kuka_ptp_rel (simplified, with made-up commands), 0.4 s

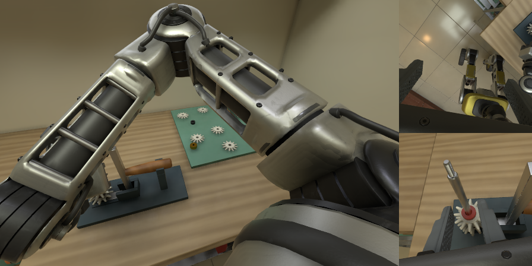R joints 111 9 -112 121 -122 97 131, 435 -46 983, 75 -25 -62, -32 -95 0, 33. L joints -21 147 56 75 140 -115 36, 366 233 1300, 0 0 -100, 0 -100 0, 110. Torso joints 383. Base. Head -46 37. Camera 101 -63 1270, 56 -57 -60, -72 -70 0

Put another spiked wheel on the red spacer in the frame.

R: PTP_REL {A1 7.66, A2 7.73, A3 6.00, A4 -2.87, A5 5.66, A6 -3.37, A7 -14.38}
R: GRIP(53.6)
L: PTP_REL {A1 -0.14, A2 0.15, A3 0.00, A4 -0.08, A5 0.00, A6 0.07, A7 0.00}
